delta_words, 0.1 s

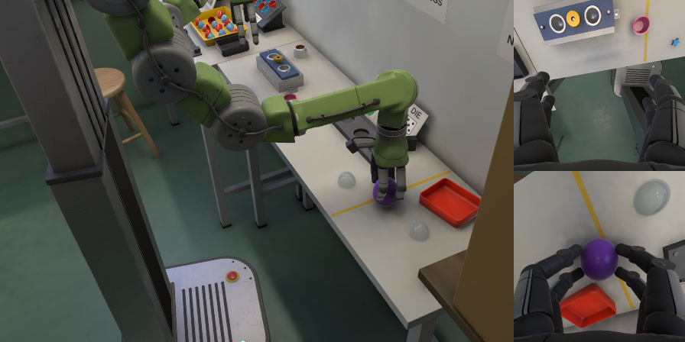R 213 796 833, 0 100 0, 0 0 100, 43, tips 19 -30 146, 18 29 146, -18 29 146, -18 -30 146. L -95 637 1347, 0 100 0, 18 0 -98, 126, tips 18 74 147, 18 -74 147, -18 -74 147, -18 74 147. Camera 843, -6 65 75, 100 10 0

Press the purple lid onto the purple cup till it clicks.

R right 0 open 5t500498500i500503500m500503500r500497500 L right 0
